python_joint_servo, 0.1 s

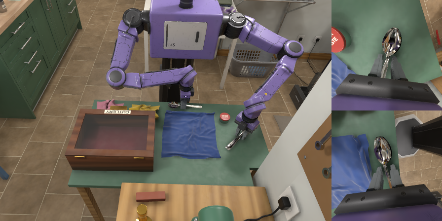R joints 54 20 87 120 -88 -116 50, 262 18 20, 0 0 -100, -100 1 0, 23. L joints 69 64 88 106 -79 -87 24, 460 293 21, 0 0 -100, 71 70 0, 26. Torso joints 834. Base. Camera 1150 -117 931, -68 3 -73, 0 100 4
right.servo_j([0.939, 0.343, 1.523, 2.101, -1.541, -2.023, 0.864])
right.gripper.move(0.023)
left.servo_j([1.212, 1.125, 1.537, 1.854, -1.387, -1.511, 0.417])
left.gripper.move(0.026)
torso.move(0.834)
base.move(0.000, 0.000, 0.000)

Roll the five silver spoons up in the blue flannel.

right.servo_j([0.940, 0.343, 1.523, 2.100, -1.541, -2.023, 0.873])
right.gripper.move(0.015)
left.gripper.move(0.018)
base.move(0.000, 0.000, 0.001)
